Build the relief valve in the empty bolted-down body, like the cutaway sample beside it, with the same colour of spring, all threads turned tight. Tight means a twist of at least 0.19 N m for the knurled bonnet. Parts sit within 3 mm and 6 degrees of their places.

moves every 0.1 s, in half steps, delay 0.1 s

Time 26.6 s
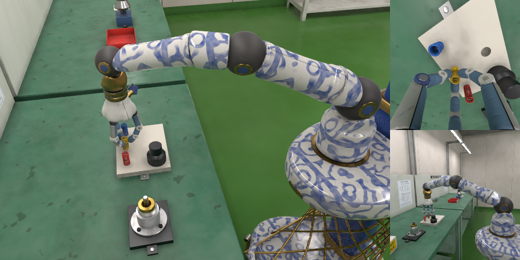C539 R449664438500600500565500424015t500485646i514508646m486508646e528589424

hold
hold
R500484500
R500466500
R503448492
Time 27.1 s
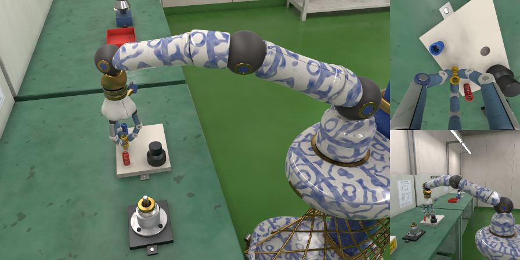C539 R449661438500600500565500424014t500485646i513507645m486507646e529588424

R510440479
R516440454
R524448431
R532458412
R535468405
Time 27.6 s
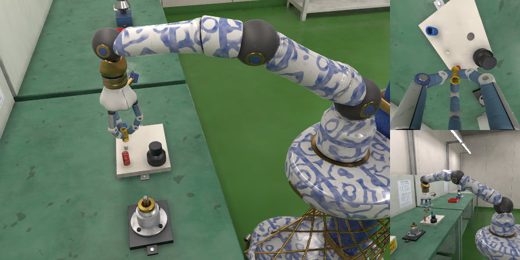C539 R454647424499600500565500424014t500485646i513507645m486507646e535579417

R535476403e536472445
R533480402
R534482400
R535484403
R535488403
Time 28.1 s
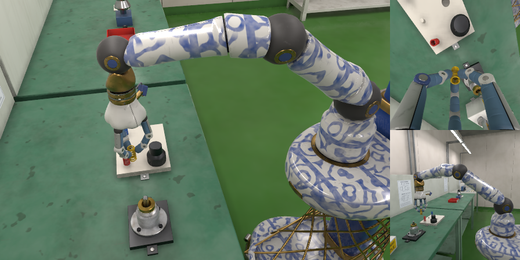C539 R463642401499600500565500424014t500485646i513507645m486507646e543573407

R533490402
R532492408
R529494418e521500463
R523496437
R515498458
